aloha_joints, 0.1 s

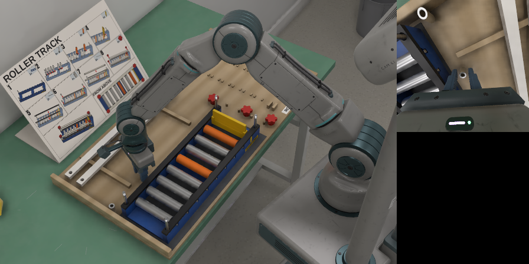R joints -18 48 24 95 -26 42 -27, 512 315 858, 0 0 -100, 99 -16 0, 26. Torso joints 538. Base. Camera -303 790 2088, 50 -42 -76, -68 -73 -4
[-0.320, 0.840, 0.410, 1.656, -0.451, 0.740, -0.464, 0.24, 0.538, 0.000, 0.000, 0.000]

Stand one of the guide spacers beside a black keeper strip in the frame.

[-0.321, 0.841, 0.410, 1.654, -0.451, 0.741, -0.464, 0.00, 0.538, 0.000, 0.000, 0.000]
